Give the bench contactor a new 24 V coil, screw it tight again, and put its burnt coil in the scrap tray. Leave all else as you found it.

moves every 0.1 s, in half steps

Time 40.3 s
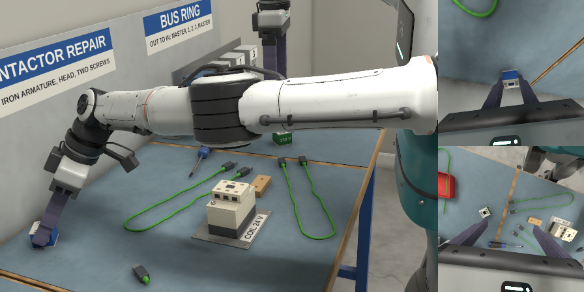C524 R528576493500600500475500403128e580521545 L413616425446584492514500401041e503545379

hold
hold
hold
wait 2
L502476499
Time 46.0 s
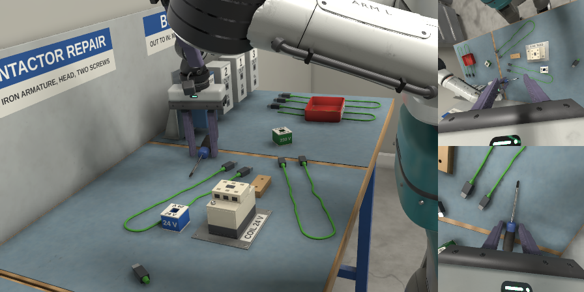C524 R483618508501600506403500523037e552535529 L494541445518591538461542418070e504510354

R500500500500500500464
hold
hold
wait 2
R500478500
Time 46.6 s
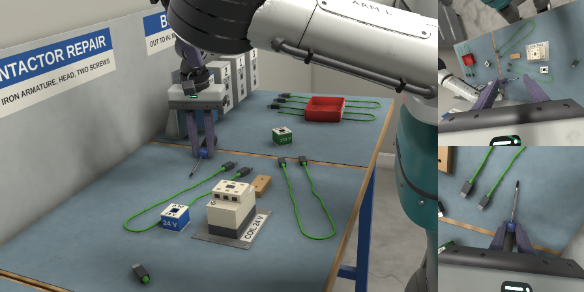C524 R484618508502600506403500523027e552535529 L494541445518591538461542418070e504510354

R500452500498502501500
R502422493496510501500e510458505 L500500500
R504406486493522504500
R508418477487542506500
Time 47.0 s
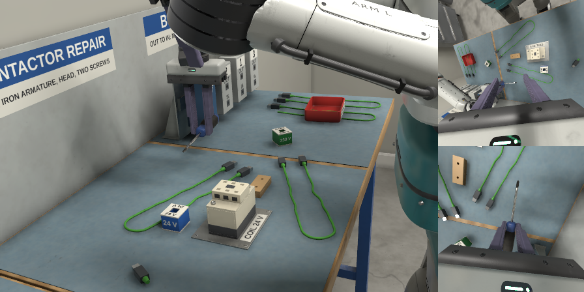C524 R484600506499600502406498535027e554528531 L494541445518591538461542418070e504510354

R511444467479560506500
R512464465475568506500
R512476463472570504500
R511484461471572501500
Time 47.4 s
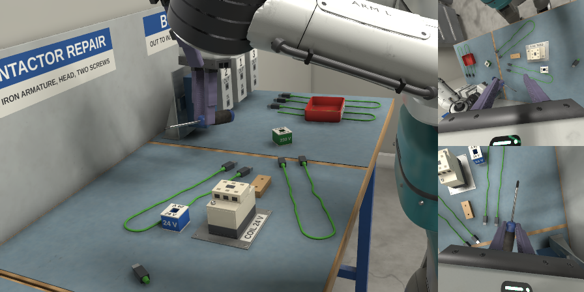C524 R487593498491598485436506577027e561526536 L494541445518591538461542418070e504510354

R513486460470572497500
R513486460469570493500
R511484461466568492500e534502521
R511484461465568488500
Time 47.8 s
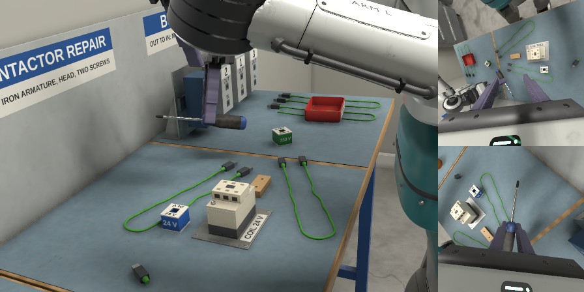C524 R489590489484593468484530594027e568527541 L494541445518591538461542418070e504510354

R514484462464568484500
R514484462463566482500
R514482462460564479500
R513482460459562475500
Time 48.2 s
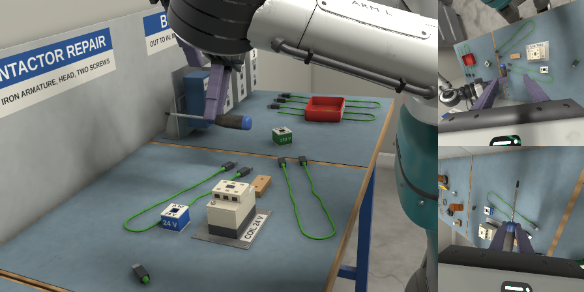C524 R492586481476584451534554577027e575529545 L494541445518591538461542418070e504510354

R512482463458560473500
R514482462458556471500
R514482462457554469500e531502512
R514482462456554465500
